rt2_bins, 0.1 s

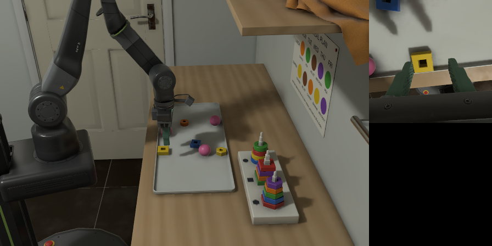R 431 -75 880, 2 -1 -100, -33 -95 0, 52. Base. Camera 154 -1232 1619, 25 83 -50, 95 -30 -3

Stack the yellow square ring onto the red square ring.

0 126 133 125 128 128 130 135 128 128 128
